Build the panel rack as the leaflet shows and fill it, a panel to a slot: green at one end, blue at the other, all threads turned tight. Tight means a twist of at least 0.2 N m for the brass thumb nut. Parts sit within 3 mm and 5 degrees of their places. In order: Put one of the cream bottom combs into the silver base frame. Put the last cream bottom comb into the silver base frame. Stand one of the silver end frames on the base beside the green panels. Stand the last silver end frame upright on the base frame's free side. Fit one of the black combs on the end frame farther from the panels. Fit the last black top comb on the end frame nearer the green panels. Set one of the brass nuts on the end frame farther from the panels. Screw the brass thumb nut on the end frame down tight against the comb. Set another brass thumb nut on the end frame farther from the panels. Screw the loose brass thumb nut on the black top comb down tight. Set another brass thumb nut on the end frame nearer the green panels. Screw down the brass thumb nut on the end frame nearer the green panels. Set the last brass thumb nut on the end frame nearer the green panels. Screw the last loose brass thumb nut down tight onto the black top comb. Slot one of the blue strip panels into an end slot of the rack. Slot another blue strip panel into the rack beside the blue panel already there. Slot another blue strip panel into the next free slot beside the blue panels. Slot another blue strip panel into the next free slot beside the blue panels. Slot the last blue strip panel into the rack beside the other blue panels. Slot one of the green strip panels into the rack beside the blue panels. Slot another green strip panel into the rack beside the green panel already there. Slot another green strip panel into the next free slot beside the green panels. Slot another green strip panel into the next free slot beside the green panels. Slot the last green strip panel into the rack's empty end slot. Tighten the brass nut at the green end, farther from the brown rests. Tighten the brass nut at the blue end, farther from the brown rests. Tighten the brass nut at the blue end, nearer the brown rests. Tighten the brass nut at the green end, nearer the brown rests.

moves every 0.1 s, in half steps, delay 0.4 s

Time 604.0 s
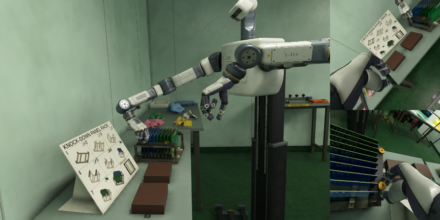C509 R464591579503599514581506441017t513530624i523564625m506560624r490543556l478541551e502520628 L541535453500600500591500458011t515466624i524440626m507440626r490460566l478461559e643486429

Rt511531486i495481492m501491496
Rt510530487m501492496
Rt510529488i495481493m501493497
Ri497482493m500495498
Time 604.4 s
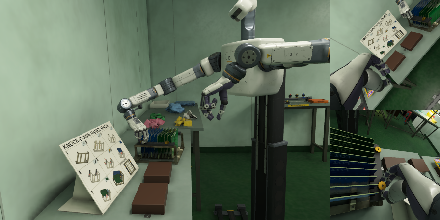C509 R464591578503599514573507432014t512531623i525564625m505557623r490543556l478541551e503520632 L541535453500600500591500458011t515466624i524440626m507440626r490460566l478461559e643486429

Rt509528488
R504500501500498500500m500497499
R504500501501490498500
R504500501499480497500
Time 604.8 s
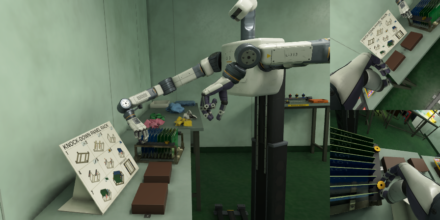C509 R463591578503599514573507432013t514531624i523564625m506555623r490543556l478541551e503520632 L541536452500600500591500458011t515466624i524440626m507440626r490460566l478461559e643486429

R506500502499478497500t508527489i498483494m500499499
R506498502499480497500t507526489
hold
Rt505527489i498482493
Rt504528488i498481493
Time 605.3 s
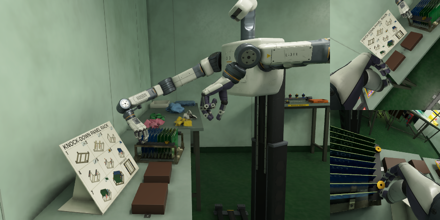C509 R463592578503599513577506437013t516531624i523564625m506555623r490543556l478541551e503520630 L541535453500600500591500458011t515466624i524440626m507440626r490460566l478461559e643486429

Rt504529488
Rt504526490i499482494
Rt502512497i500492498
Rt501499500i500501500m500501500
Rt501497500i499503500m500503500
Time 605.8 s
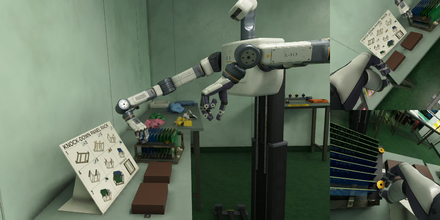C509 R463591578503599513582505443013t516531624i522565625m506555623r490543556l478541551e502520627 L541536452500600500591500458011t515466624i524440626m507440626r490460566l478461559e643486429

R503500502t501496500i499504500m500505501
Rt500495500i500507500m500512502r500499502l500499502
Rt499495500i501503500m500514502r500500504l500498505
Rt499497500i502500500m500510501r500499503l500499504
Rt499500500m500503501r500498506
Rl501500502
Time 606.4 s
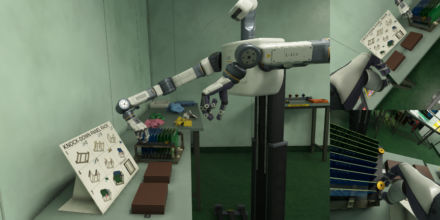C509 R464591578503599513582505444022t517526624i521569625m506559623r490543556l478541551e502520627 L541535453500600500591500458011t515466624i524440626m507440626r490460566l478461559e643486429

R502500501501492498500r500500503
R503500507501468496500r500500502l500500502
R503500509497446493500r500500502l500500502
R501500506498436492500
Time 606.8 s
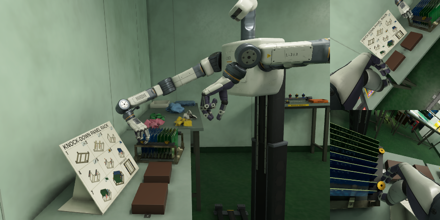C509 R464591578503599514582505444032t516523624i523570625m506570625r490541562l478540555e502520627 L541535453500600500591500458011t515466624i524440626m507440626r490460566l478461559e643486429

R502500501498442492500
R501500498501466496500l500500501
R500498500501488498500
hold
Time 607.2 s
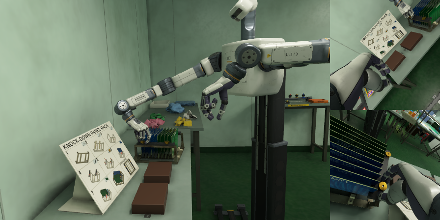C509 R464592580503599513594502466031t516524624i524570625m506570625r490541565l478540558e502520622 L541535453500600500591500458011t515466624i524440626m507440626r490460566l478461559e643486429

Rl501499501
Rt499501500i500498500m500498500
R500500500500500500500t499510500i500495500m500495500
R502500501m500495500
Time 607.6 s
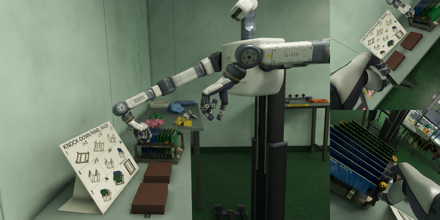C509 R465591580503599514599499486031t516524624i524570625m506569625r490541566l478540559e501519614 L541535452500600500591500458011t515466624i524440626m507440626r490460566l478461559e643486429

R501500503t500504500i500495500m500495500
R502500504t501498500i500495500m500499500
Rt501504499i500499500m500498499
Rt503523493i499492497m500490496r500500498l500501498
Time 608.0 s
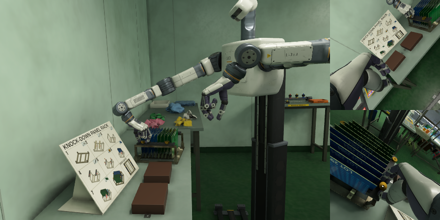C509 R464591580503599514599499486023t515528624i524567625m506566625r490541566l479539560e501519614 L541535453500600500591500458011t515466624i524440626m507440626r490460566l478461559e643486429

Rt505538483i498485494m499483492r500500497l500500497
R501500503t506545476i497480492m499479489l501500497
R500500500500502500500t506543477r500500497l501500497
R499500494500504500500m500479490r500500497
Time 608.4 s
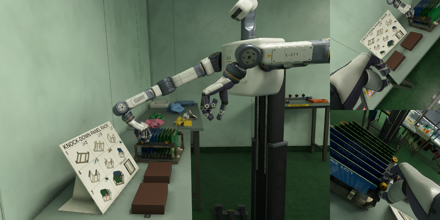C509 R465591580503599514599499486021t515528625i524563626m506564625r490541566l479539560e501519615 L541535453500600500591500458011t515466624i524440626m507440626r490460566l478461559e643486429

R498498492499510502500t505542478l500500498
R498498492501516503500t504540479i497481492r500500497l500500498
R499500494502526504500t504538482i497483493m497481491l500500498
R499500497501536506500t503534485i497485494m497483492r500501497l500501498e502498540
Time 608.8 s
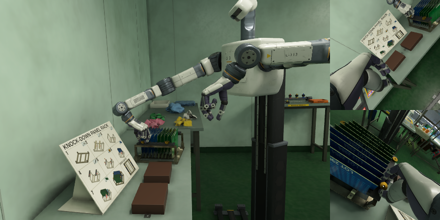C509 R464591580503599514599499485017t515531624i524563625m506564625r490540562l479539556e501519615 L541535452500600500591500458011t515466624i524440626m507440626r490460566l478461559e643486429

R499500497500540507500t504530487i496488495m498484493l500501498
R501500498501540506500t507529488i497489496
R501500498501530503500t509528489r499501499l500501499
Rt510530488i497489496m499482492
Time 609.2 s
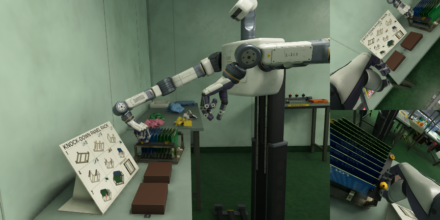C509 R464591579503599514596501472017t513531624i525562625m506564625r490540559l479539553e501519616 L541535453500600500591500458011t515466624i524440626m507440626r490460566l478461559e643486429

hold
Rt512530487m498482492r500501499l500501499
hold
R499500497499504502500t513533486i498488496m498482492r500501499
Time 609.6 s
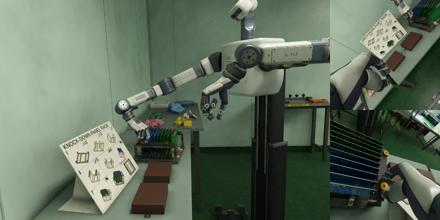C509 R464591579503599514587504451017t509531624i525561624m507565626r490542557l478541551e502520624 L541535453500600500591500458011t515466624i524440626m507440626r490460566l478461559e643486429

R499500497501512503500t513535484i497486495m499480491
R499500497501516503500
R498500499501512503500t513535484
Rm500481491
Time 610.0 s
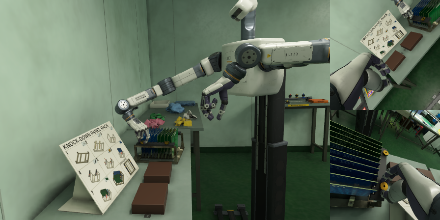C509 R464591579503599514587504450017t510531624i524561624m506565625r490542556l478542551e502520625 L541535453500600500591500458011t515466624i524440626m507440626r490460566l478461559e643486429

Rt513534484
R498500499500502500500
hold
R500500500500494500500t512534485m497482491
